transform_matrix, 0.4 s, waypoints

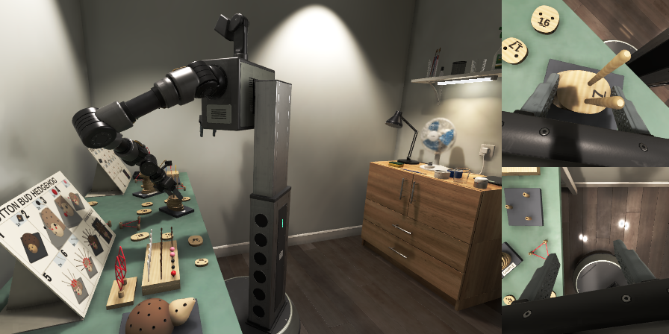R 443 -281 322, 22 -13 -97, -52 -86 0, 72. L 300 173 79, -11 -59 -80, -98 18 0, 67. Base. Camera -544 1042 480, 45 -87 -22, -89 -46 2
right matrix: 0.828 -0.518 0.215 0.443 -0.500 -0.855 -0.135 -0.281 0.254 0.004 -0.967 0.322; gripper: 0.072
left matrix: -0.142 -0.984 -0.109 0.300 -0.790 0.179 -0.586 0.173 0.596 0.003 -0.803 0.079; gripper: 0.067
base: 0.000 0.000 0.000

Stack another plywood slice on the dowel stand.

left matrix: -0.141 -0.984 -0.111 0.300 -0.791 0.179 -0.586 0.173 0.596 0.005 -0.803 0.079; gripper: 0.082
